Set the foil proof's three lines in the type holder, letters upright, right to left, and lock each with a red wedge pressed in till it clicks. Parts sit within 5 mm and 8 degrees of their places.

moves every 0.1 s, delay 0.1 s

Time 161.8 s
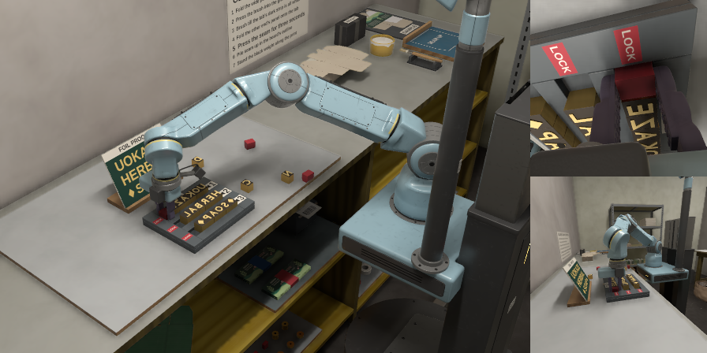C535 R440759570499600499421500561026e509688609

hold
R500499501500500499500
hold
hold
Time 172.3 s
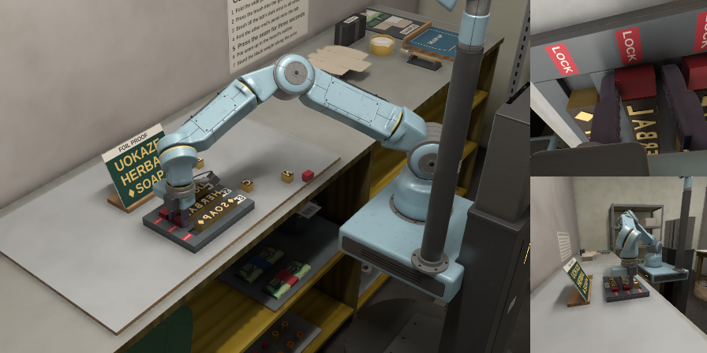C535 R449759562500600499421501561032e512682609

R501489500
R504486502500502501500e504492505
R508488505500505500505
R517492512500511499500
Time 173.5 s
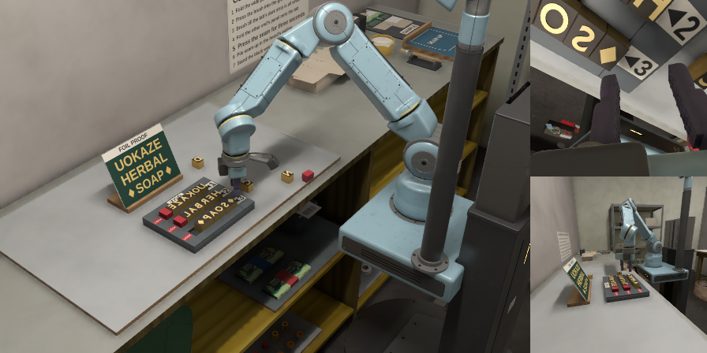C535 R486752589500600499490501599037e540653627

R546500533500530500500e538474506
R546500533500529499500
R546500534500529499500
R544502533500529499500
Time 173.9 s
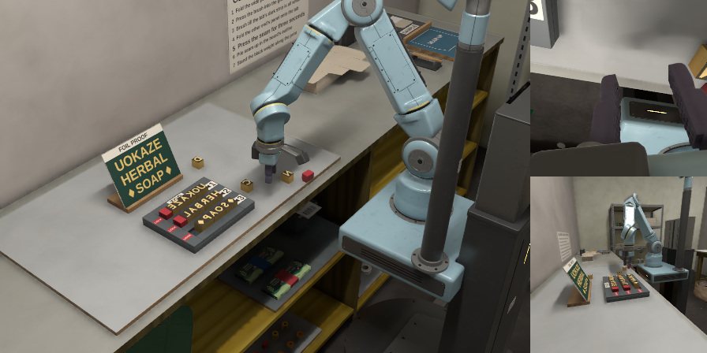C535 R503752602500600499528501596037e553645629

R543504531500528499500
R537507527501524499500
R529508521501518500500
R518507513500511500500
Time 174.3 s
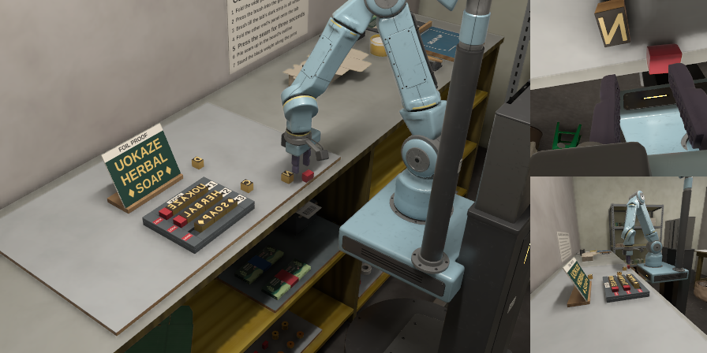C535 R522755615500600500565501576037e568637627

R509505507500506500500
R503503502
hold
R500500500
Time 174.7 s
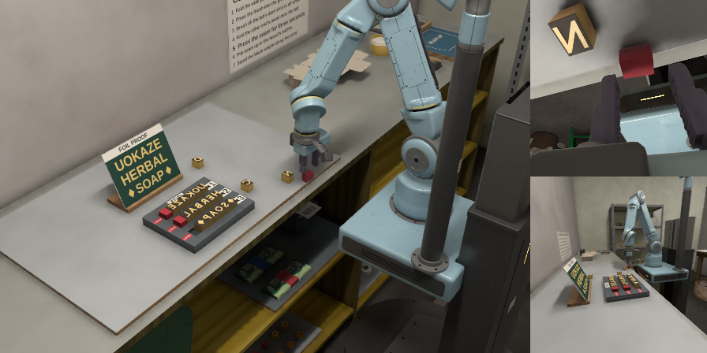C535 R524756617500600500569501572037e568637627

hold
R500501500
R500506500500499499500
R500511500
R500514500500499499500
R501513499
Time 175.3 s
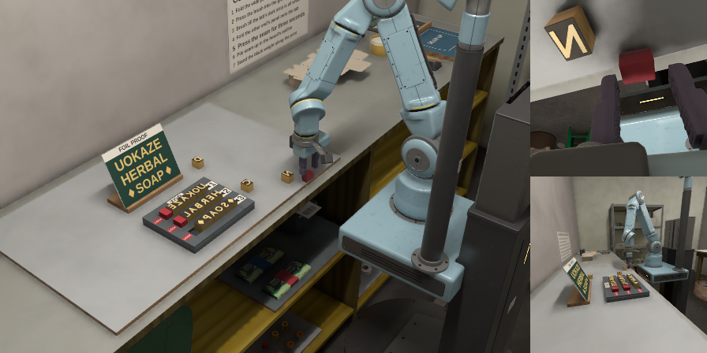C535 R524759617500600500569500573037e566638628

R500508500
hold
hold
R500500500500500500463
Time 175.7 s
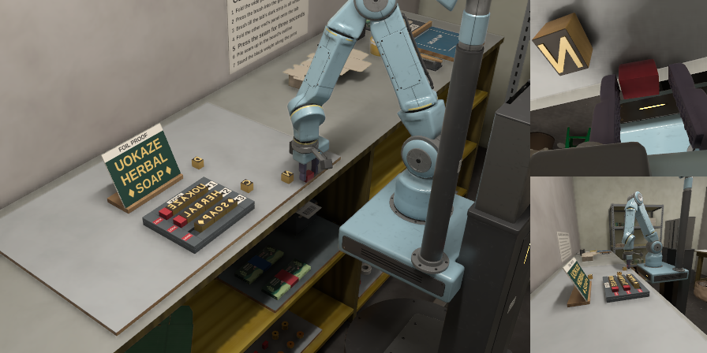C535 R524763617501600500568500573037e562640629

hold
hold
hold
hold
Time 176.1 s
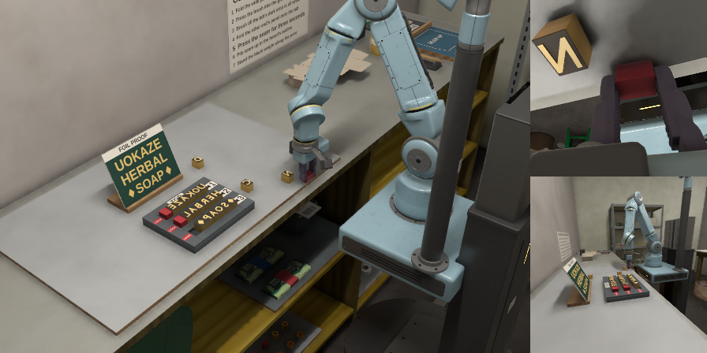C535 R524763617501600500568500573026e562640629

hold
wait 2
R500488500
R499476500
R498472498500498500500
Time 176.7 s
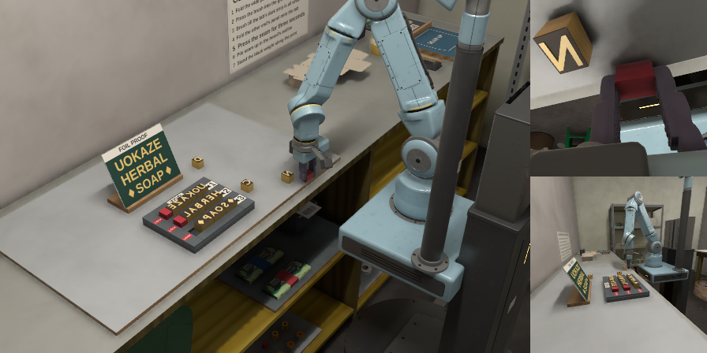C535 R524761617501600500568500573026e564639628

R494475495500496500500e520492494
R487482487500491500500e506498498
R478490480500484500500
R469496471500478500500
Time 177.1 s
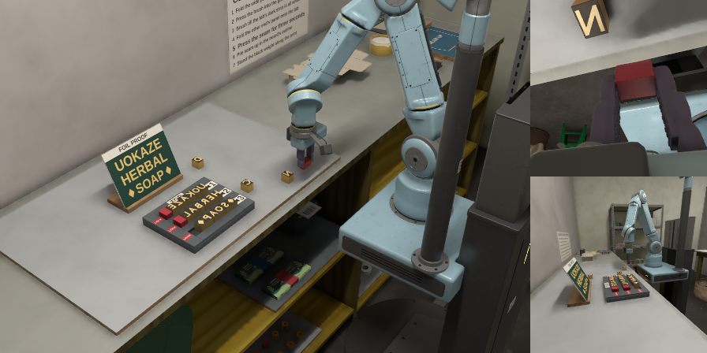C535 R522750614501600500563499578026e571636626

R463499466500474501500
R460500462500471501500
R460501462500470500500
R459500462500470500500
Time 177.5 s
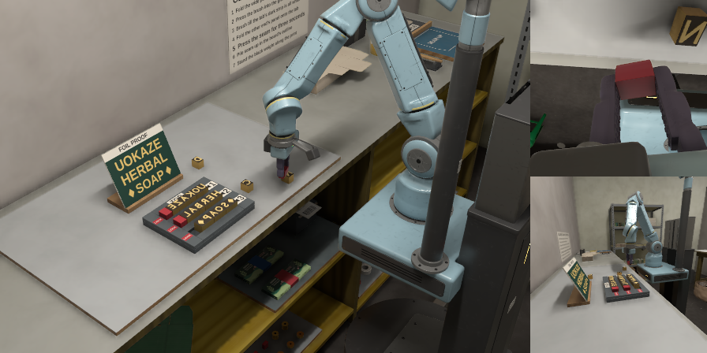C535 R504749598501600500524500597026e554643627

R459500462499471500500e461524498
R460500462499471501500e461526495
R460500463500471501500e462526490
R460500462500471501500
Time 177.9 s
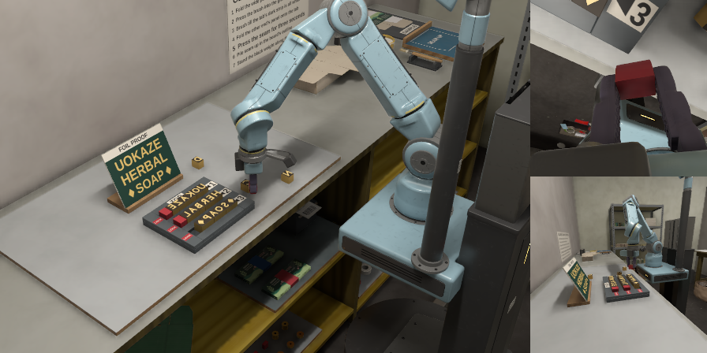C535 R487749581501600500479500598026e537654624

R459501462500471501500
R460501463500471501500
R461502465500472500500
R467504470500476500500
